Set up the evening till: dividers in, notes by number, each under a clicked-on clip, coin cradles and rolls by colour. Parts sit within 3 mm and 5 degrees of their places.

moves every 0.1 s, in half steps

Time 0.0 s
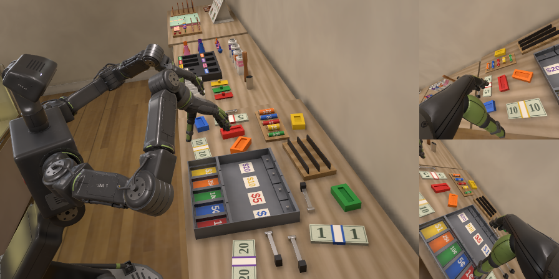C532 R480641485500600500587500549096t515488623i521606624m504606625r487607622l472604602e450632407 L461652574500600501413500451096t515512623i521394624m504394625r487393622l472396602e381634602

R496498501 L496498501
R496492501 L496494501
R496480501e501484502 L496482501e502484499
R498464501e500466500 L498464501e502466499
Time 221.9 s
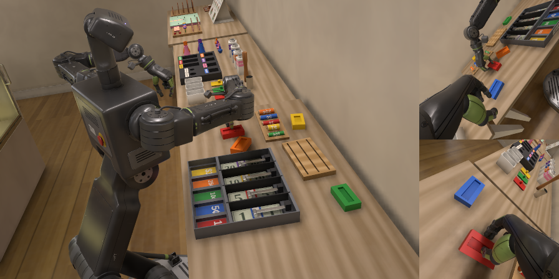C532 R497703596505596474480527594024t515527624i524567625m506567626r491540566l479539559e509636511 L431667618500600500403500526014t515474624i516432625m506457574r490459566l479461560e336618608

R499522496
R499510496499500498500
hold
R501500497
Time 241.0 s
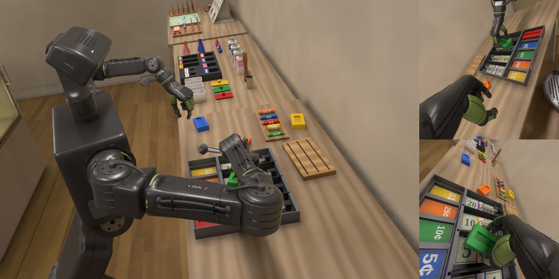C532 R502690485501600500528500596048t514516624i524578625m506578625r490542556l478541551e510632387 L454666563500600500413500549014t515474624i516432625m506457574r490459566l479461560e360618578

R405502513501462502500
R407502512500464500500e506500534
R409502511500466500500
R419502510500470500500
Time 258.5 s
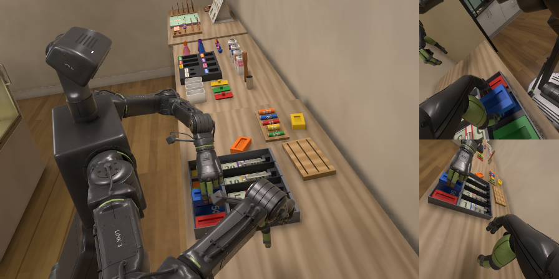C532 R517667405500600501529499596059t515510624i524584625m507584626r490540566l479539559e459622329 L476690472500600500488500599047t515486625i524423626m507423625r490458556l478458551e441650562

L494518502499504498500
L494528502
L496534501
L499530503499500498500
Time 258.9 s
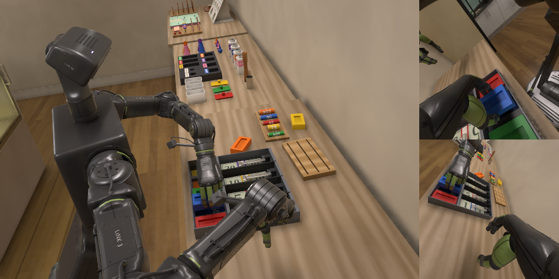C532 R517667405500600501529499596059t515510624i524584625m507584626r490540566l479539559e459622329 L475695472500600500490500599047t515486625i525423626m506423625r490457556l478458551e439653562

L498524501
L498514501
L500506500
L496502501
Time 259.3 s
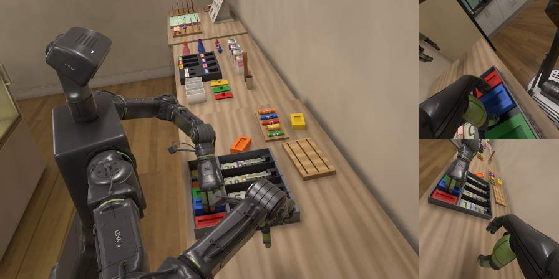C532 R517667405500600501529499596059t515510624i524584625m507584626r490540566l479539559e459622329 L476700472501600500490501599047t515486625i525423626m506423625r490457556l478458551e438655562

L492502503e501494502
L494504502
L498506501
L500508500
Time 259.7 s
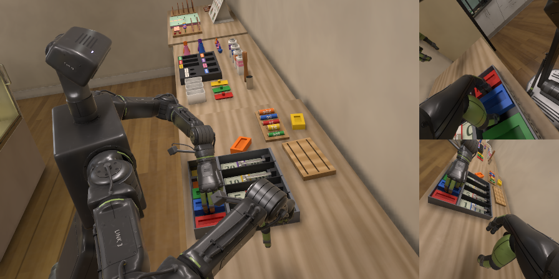C532 R517667405500600501529499596059t515510624i524584625m507584626r490540566l479539559e459622329 L475702472501600499490501599047t515486625i525423626m506423625r490457556l478458551e438655562

L500506500
L498506501
L496506501t502467491i498517496m500518494
Lt501488499i499506500m500506499
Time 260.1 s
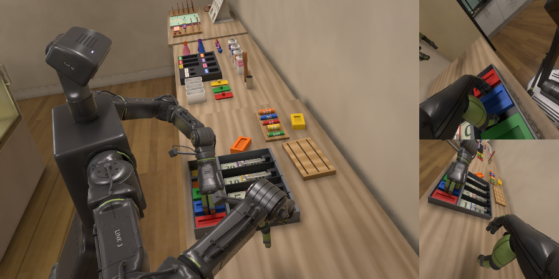C532 R517667405500600501529499596059t515510624i524584625m507584626r490540566l479539559e459622329 L475703472501600499490501599048t515486624i525423626m506423625r490457556l478458551e438656562

Lt500501500i500499500m500499500
L498500501t500502500i500496500m500496500
Lt500504500i501494500m500494500
Lt500504500i500493500m500492500r500502503l501502502
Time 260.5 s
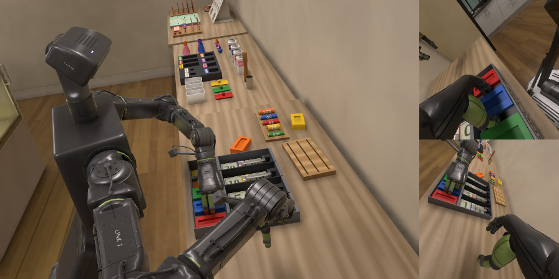C532 R517667405500600501529499596059t515510624i524584625m507584626r490540566l479539559e459622329 L475703472501600499490501599053t515489625i525420626m506422625r490457556l478458551e438656562

Lt500502500i499498500m500491501l501503504
Lm500490501r500502507l500501504
Lt500501500m501489501r500500505l500501503
Lr500501503
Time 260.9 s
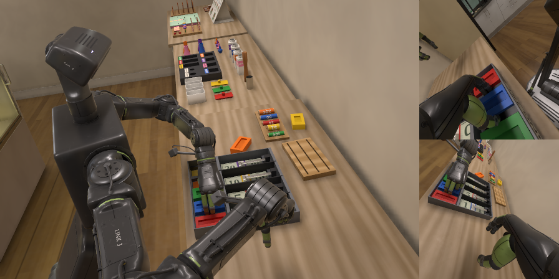C532 R517667405500600501529499596059t515510624i524584625m507584626r490540566l479539559e459622329 L475703473501600499490501599055t515489625i524418626m506421625r490459561l478460555e438656562

L498500501t500501500m501488501r500500502l500500502
Lm501488501r500500502l500500502
L497500499t500501499m500488500r500500502
Lm500488500r500500502l500500502
Lm500487501
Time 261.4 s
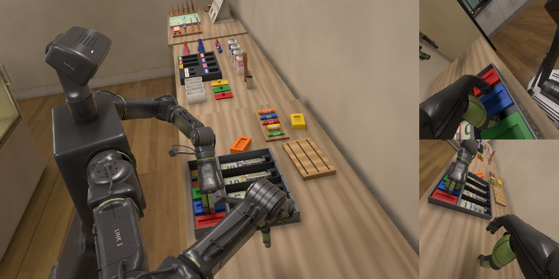C532 R517667405500600501529499596059t515510624i524584625m507584626r490540566l479539559e459622329 L475703473501600499490501599054t515487624i524418626m506418624r490459565l478461558e437656562

L497498497t500503500l501500502
L497486497m500488501
L497468497t499495501i500505500m500500502
L499444496t500488501i500511500m500510501
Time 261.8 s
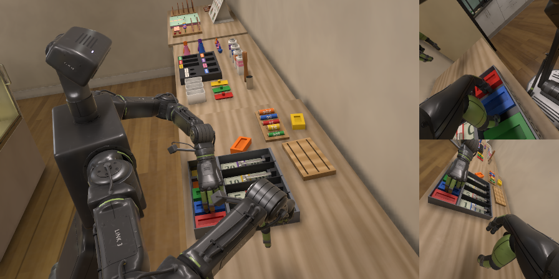C532 R517667405500600501529499596059t515510624i524584625m507584626r490540566l479539559e459622329 L475699473501600499490501599054t515486624i524420626m506414626r490459566l479461560e438655562

L499426503502502499500i500512500m500512500
L501424527502508499500t500489500i500513500m500514499
L507436555503518501500t500496500i500506500m500513499
L512464581504526501500t500496499i500505499m500506499
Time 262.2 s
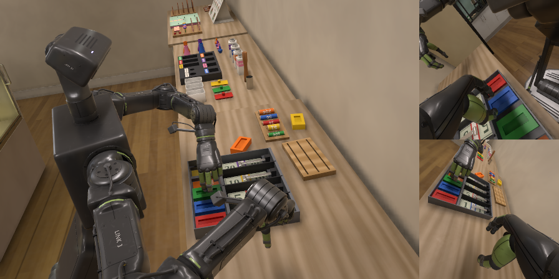C532 R517667405500600501529499596059t515510624i524584625m507584626r490540566l479539559e459622329 L476685478501600501496499600028t515474625i524433626m506429626r490459566l479461560e439646565

L514490599506530500500t500497500m500506500
L514502605508532499500t501490497i499507498m500504498r500500499l500500499
L516504605508534499500t500498500i500500501m500503500r500501500l500501500
L516504605508534499500t501487496i499506498m500507497r500500499l500500499
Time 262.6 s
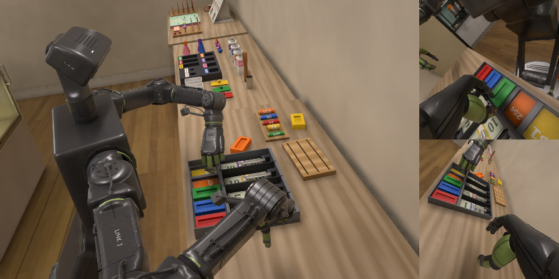C532 R517667405500600501529499596059t515510624i524584625m507584626r490540566l479539559e459622329 L480685503502600506523494597017t516468623i523437625m506436625r490460566l479461559e433643571

L516504605508534497500t499504501i501498501m500499501r500500501l500500501e488480513
L514504605509534497500t499504501i501498500m500499501
L514504605509534497500
L514504605508534497500t500503501
